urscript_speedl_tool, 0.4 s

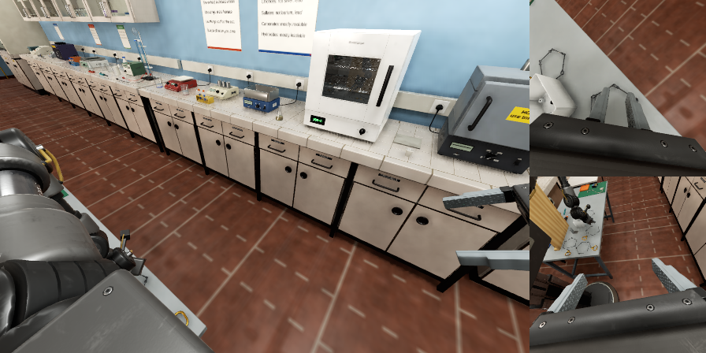R 312 264 208, -72 59 37, 45 0 89, 110. L -467 661 369, -39 78 49, 90 42 6, 28. Base. Camera 790, 0 61 79, 100 0 0

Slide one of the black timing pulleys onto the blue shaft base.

speedl(in_tool([0.000, 0.000, 0.000, 0.00, 0.00, 0.00]), a=5) # right
rq_move(0) # right
speedl(in_tool([-0.094, -0.207, 0.020, -0.07, -0.36, -0.47]), a=5) # left
rq_move(189) # left
set_base([0.000, 0.000, 0.000])
